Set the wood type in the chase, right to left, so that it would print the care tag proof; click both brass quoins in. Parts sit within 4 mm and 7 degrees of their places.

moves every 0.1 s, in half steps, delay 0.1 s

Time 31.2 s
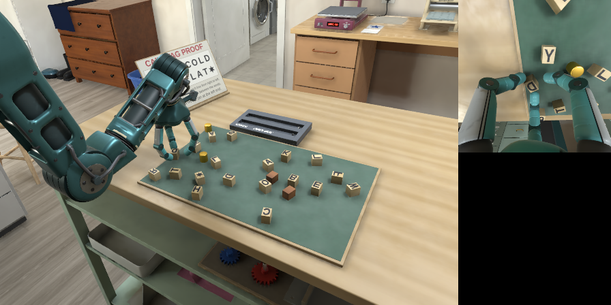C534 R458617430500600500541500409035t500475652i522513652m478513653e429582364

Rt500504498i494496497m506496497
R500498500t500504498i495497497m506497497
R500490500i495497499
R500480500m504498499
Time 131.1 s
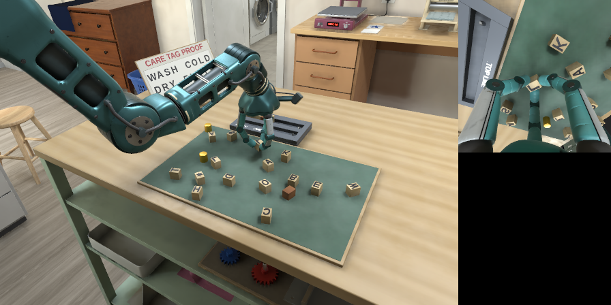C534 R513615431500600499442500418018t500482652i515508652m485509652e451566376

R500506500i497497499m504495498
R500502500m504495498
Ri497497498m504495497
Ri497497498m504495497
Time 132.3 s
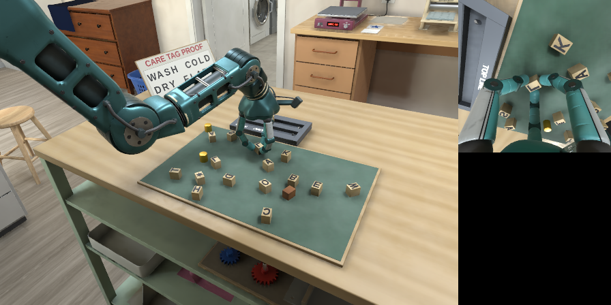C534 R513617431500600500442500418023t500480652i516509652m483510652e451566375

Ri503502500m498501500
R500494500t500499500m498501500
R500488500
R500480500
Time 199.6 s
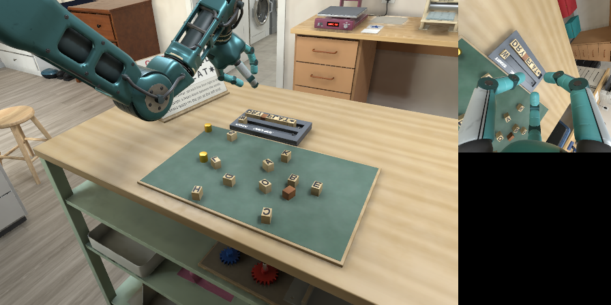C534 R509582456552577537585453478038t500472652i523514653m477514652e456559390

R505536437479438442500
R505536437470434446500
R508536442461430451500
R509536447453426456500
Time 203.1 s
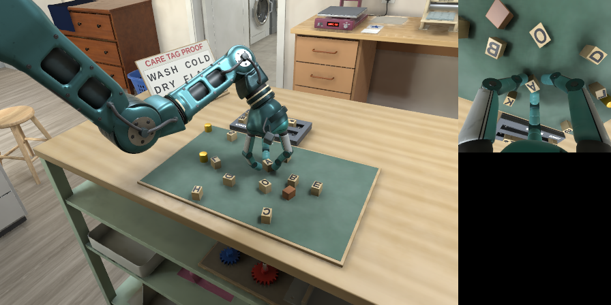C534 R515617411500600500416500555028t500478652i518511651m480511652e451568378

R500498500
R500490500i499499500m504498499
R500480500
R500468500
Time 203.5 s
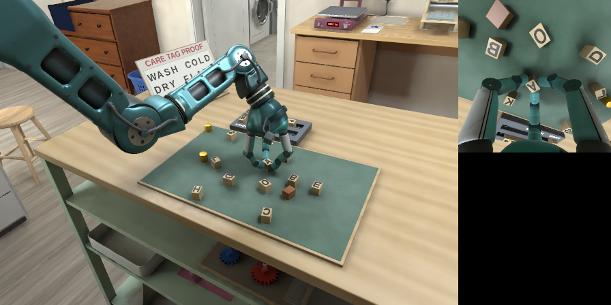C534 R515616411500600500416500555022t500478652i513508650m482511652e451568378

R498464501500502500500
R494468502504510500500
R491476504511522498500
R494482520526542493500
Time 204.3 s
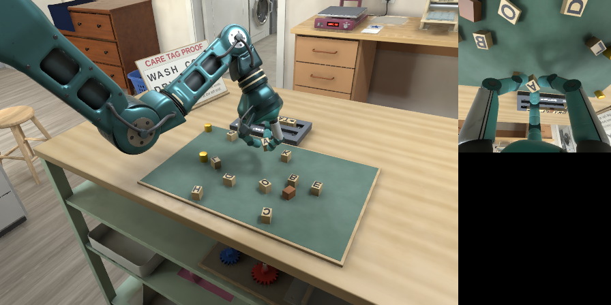C534 R514606419512596526446484583022t500478652i513508650m482511652e451568377

R498492544552576500500
R498492544552578503500
R495494544550578508500
R495496544546578513500
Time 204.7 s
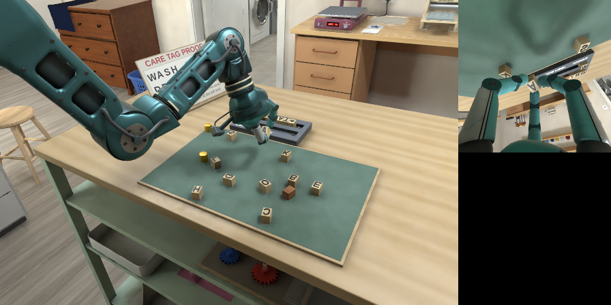C534 R515604429535581547497451587022t500478652i513508650m482511652e448570376

R495496544545580519500
R495496544541582523500
R494498542537582528500
R494500542535584532500
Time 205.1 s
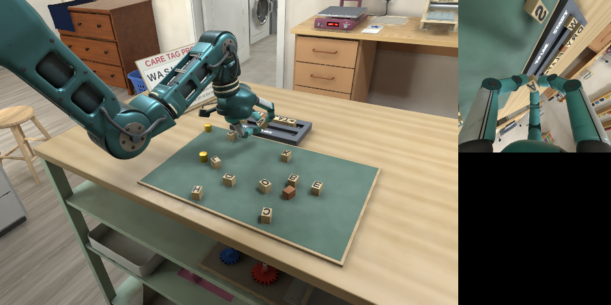C534 R514603439554571545549430552022t500478652i513508650m482511652e447570378

R494502542532586534500
R494504542529588538500
R495504541527590542500
R495506541526594545500
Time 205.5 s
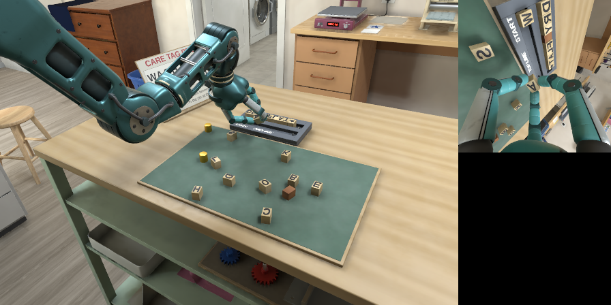C534 R512603448559577525580441492022t500478652i513508650m482511652e450565385

R494506539525596546500
R493508538522598550500
R492510536522598553500
R493512533519596552500
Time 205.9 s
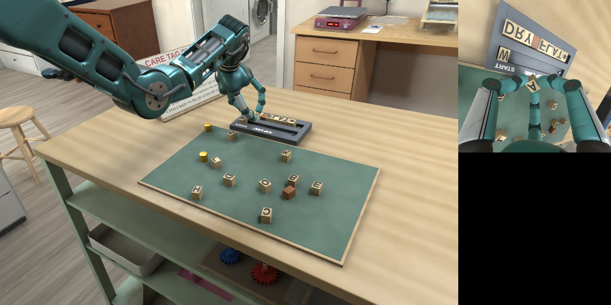C534 R510605456539592503566475429022t500478652i513508650m482511652e456557392

R493510530517588549500
R498508527512572537500
R502508522506554525500
R505508518502534511500
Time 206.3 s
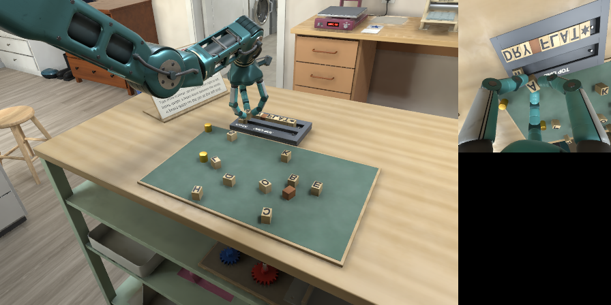C534 R508608463505600500512500401022t500478652i513508650m482511652e462550397

R503508512498518501500
R502508506
Rm504496498
Rm504496498
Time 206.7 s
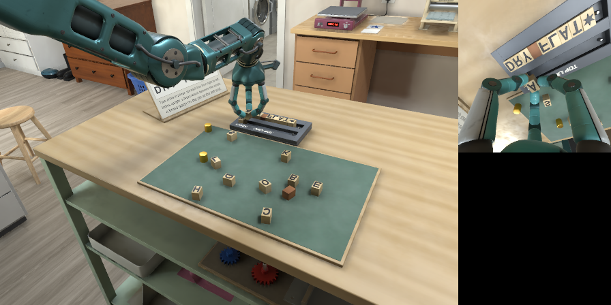C534 R508609466500600500495500400022t500478652i513508650m482511652e464547399

Rm504496498
Rm503496498
Rm503496498
Rm503496498
Rm503496498
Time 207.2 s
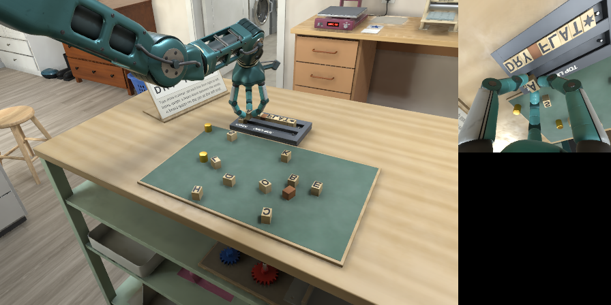C534 R509609466500600500495500400022t500478652i513508650m482511651e464547399

R500502500m503496499
R502504499500504500500m503496499
R503506501500506500500m503496498
R501508502m503496498
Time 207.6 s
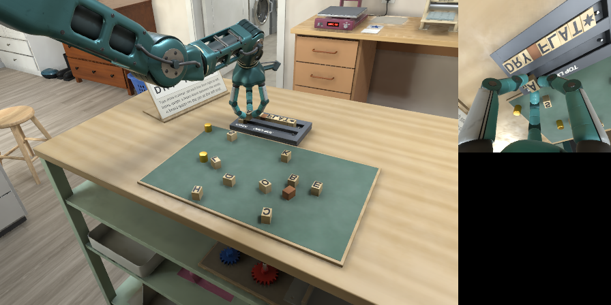C534 R509610466500600500493500400022t500478652i513508650m482511652e464547399

R500510500m503496498
R500510500m503496498
R500510500m503496498
R500510500m503496498
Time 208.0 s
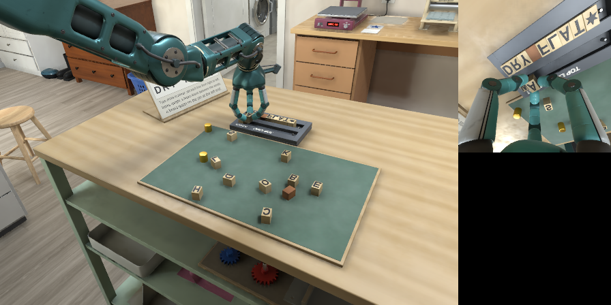C534 R509612466500600500493500400022t500478652i513508650m482510651e464547400

R500512500m503496499
R500512500m503496499
R498510501m503496499
R495506503m503496498
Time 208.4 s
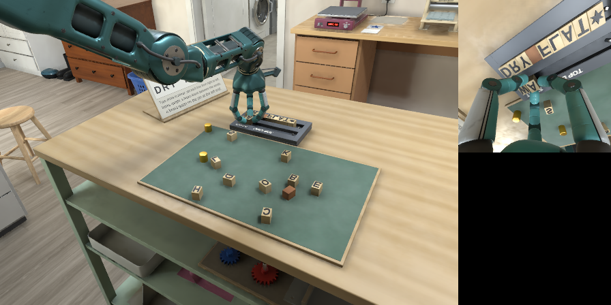C534 R509615466500600500493500400022t500478652i513508650m482511652e464546400

R493502504m503496498
R493500504m503496498
R497500502m503496498
Rm503496498
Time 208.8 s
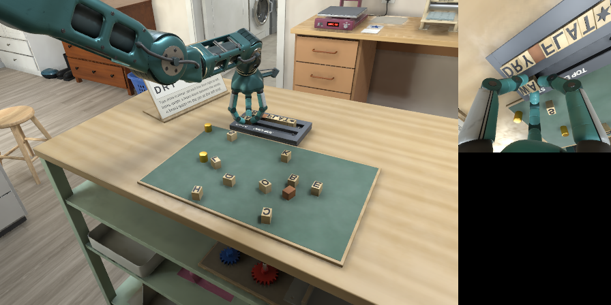C534 R508615467500600500493500400022t500479652i513508650m482511652e463546400

Rm503496498
Rm503496498
Rm502496499
Rt500501500m501498500
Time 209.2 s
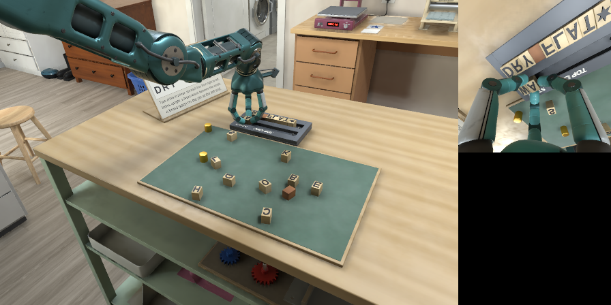C534 R508615467500600500493500400022t500478652i513508650m482511651e463546400

Rt500499500m499500500
R500498500t500499500i501501500
R500496500t500501500i501500500m501500500
Rt500500499m500500499
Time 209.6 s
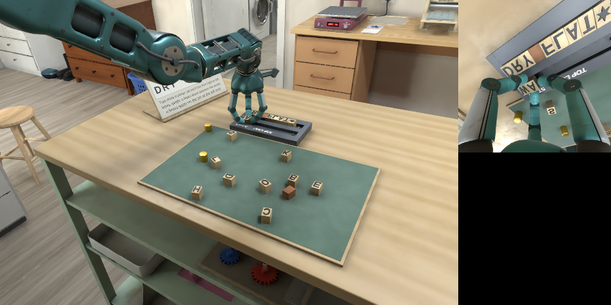C534 R508615467500600500493500400024t500477652i514508650m481511652e463546400

R500498500t500497500i503502500m498501500
Rm497502500
hold
Ri505503501
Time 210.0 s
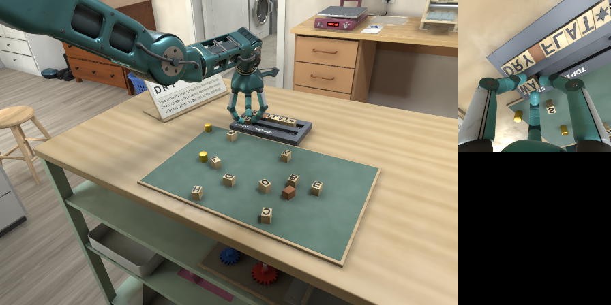C534 R508615467500600500493500400029t500475652i516509650m479512652e463546400

Ri505503502
R500496500t500499500i505503502
R500488500
R500480500i502501501m499500501
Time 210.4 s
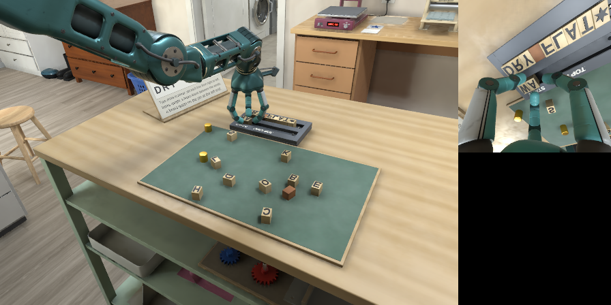C534 R508614467500600500493500400034t500474652i521512652m478513652e463546400

R499474498t500499501i502501501
R496480493500502500500
R489490483500506500500
R474498460501512502500
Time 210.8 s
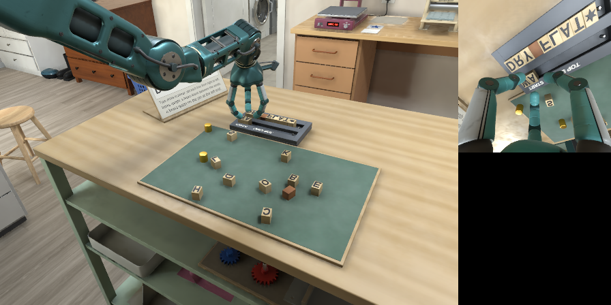C534 R507610466500600500492500400037t500473653i523513653m477513653e462548399

R460500438500518500500
R455504429498520501500
R457504437498518501500
R470504457498514501500
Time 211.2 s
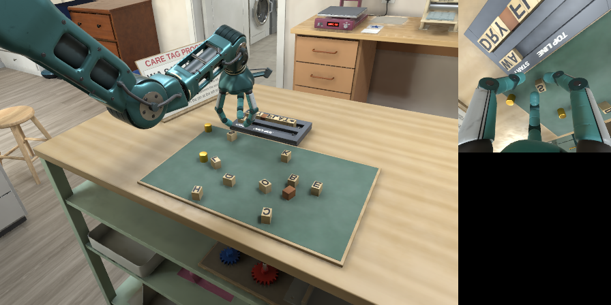C534 R499610453500600501479501402037t500473653i523513653m477513653e453562388

R483504478500508500500
R495506492
hold
R500502500
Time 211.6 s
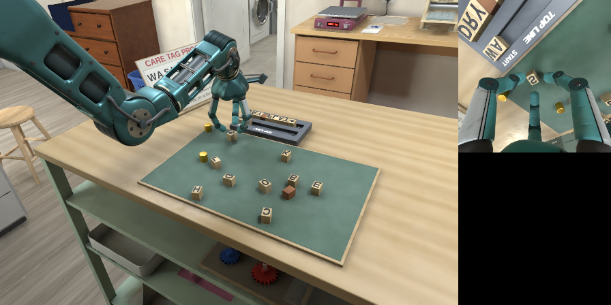C534 R496611449500600501474501403037t500473653i523513653m477513653e448567383

hold
hold
R499510498
R499520498
R499522498
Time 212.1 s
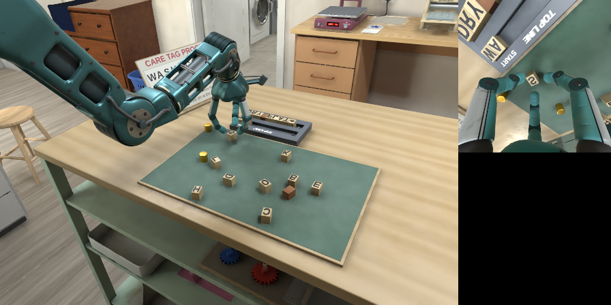C534 R496612448500600501474501403037t500473653i523513653m477513653e448567383

R500520500
R500518500
R500512500
R500506500
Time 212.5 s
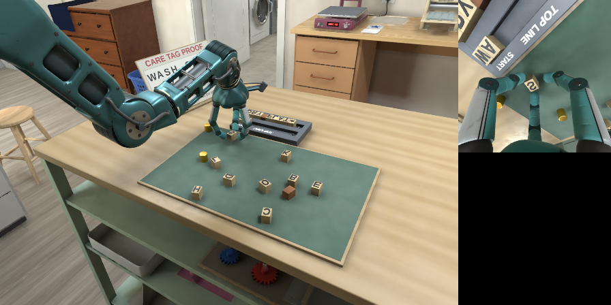C534 R496616448500600501474501403037t500473653i523513653m477513653e448567382

hold
hold
Rt500504500i497498500m503498500
Rt500506500i495497500m505497500
Rt500506500m505497500
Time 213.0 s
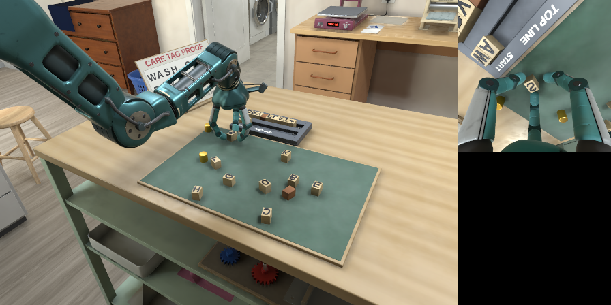C534 R496617448500600501474501403036t500474653i523513653m477513653e447568382

Rt500506500i495497500m505497500
Rt500501499i495497499m501499499
Rt500504498i497498498m505497497
Rt500505497i496497497m507496496
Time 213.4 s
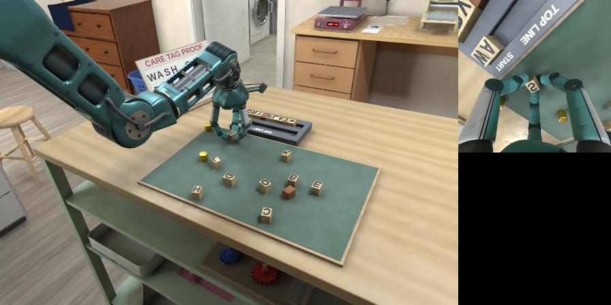C534 R496617448500600501474501403025t500479653i517510653m481511653e447568382

R500490500m507496497
R500480500t500505498
R500468500
R502464503
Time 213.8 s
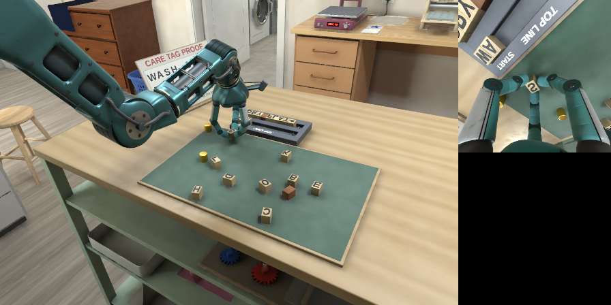C534 R496615448500600501474501403021t500479652i513507650m482511652e448567382

R514470515498496501500
R528482529498490501500
R550492549498482501500
R565498560500476500500
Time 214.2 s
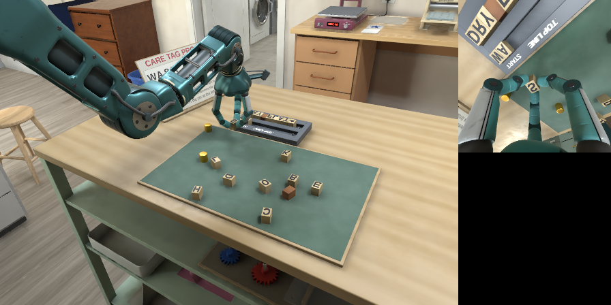C534 R499609452500600500478500403021t500479652i513507650m482511652e452564386

R560500552500478500500
R543502534500484500500
R525502520502490499500
R514502510
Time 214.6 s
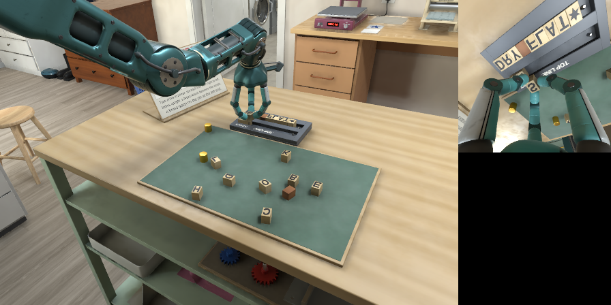C534 R510609462499600499493499400021t500479652i513507650m482511652e464548397

R505504504
R503504501502500499500
hold
hold
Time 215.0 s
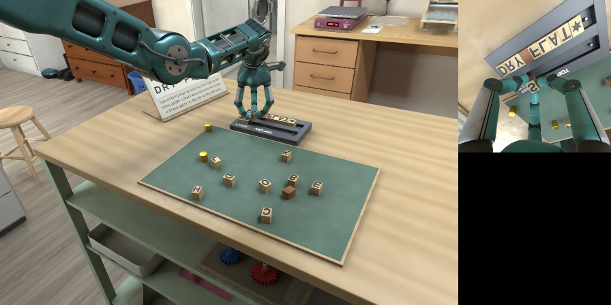C534 R512609464500600500495500400021t500479652i513507650m482511652e466546399

hold
hold
R501504502
R503508501500502500500
R503508501
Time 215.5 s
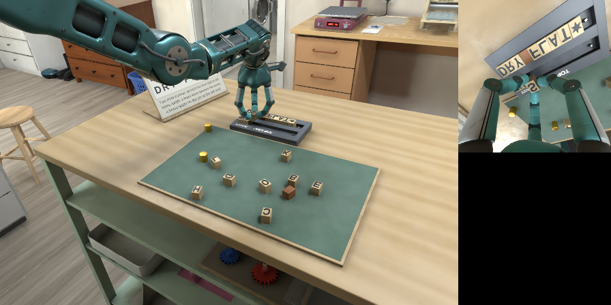C534 R512610464500600500494500400021t500479652i513507650m482511652e466545399

R502510499
R501510502
R500510500
R500508500
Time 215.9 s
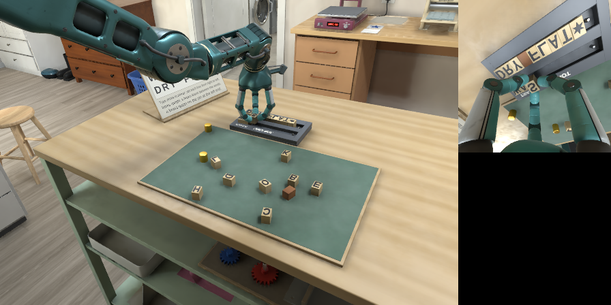C534 R513612464500600500494500400021t500479652i513507650m482511652e466545399

R500510500e501492502
R500512500e501490502
R500510500e501494502
R497508502e498500501
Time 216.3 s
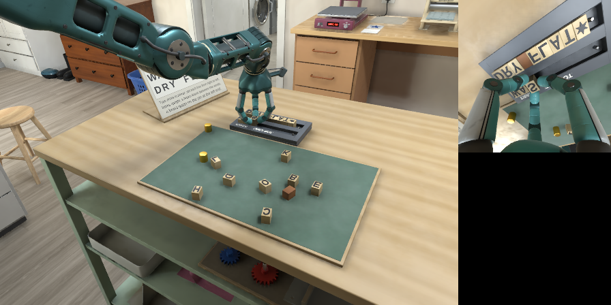C534 R513614464500600500494500400021t500480652i513507650m481511652e467543400

R501498502
hold
hold
hold
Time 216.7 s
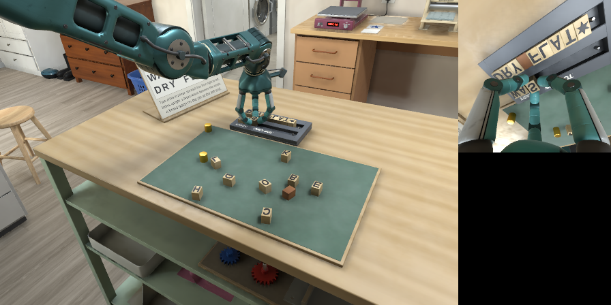C534 R513614464500600500494500400021t500479652i513507650m481511652e467543400

R500498500
hold
R500502500
R500506500
